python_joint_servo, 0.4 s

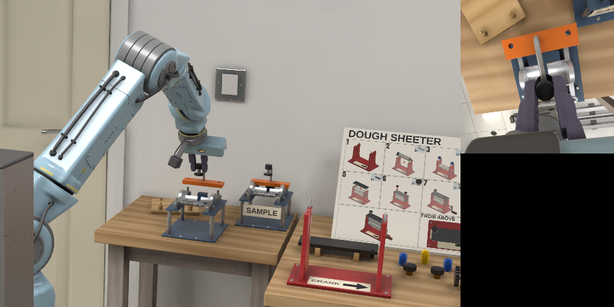R joints 42 37 38 89 -36 40 -8, 672 -166 168, 47 1 -88, 0 -100 -1, 16. Torso joints 488. Camera -1117 -629 604, 96 20 -21, 22 -97 6
arm.servo_j([0.728, 0.647, 0.661, 1.546, -0.628, 0.705, -0.134])
arm.gripper.move(0.016)
torso.move(0.488)

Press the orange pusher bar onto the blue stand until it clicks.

arm.servo_j([0.719, 0.656, 0.656, 1.526, -0.634, 0.747, -0.151])
arm.gripper.move(0.000)
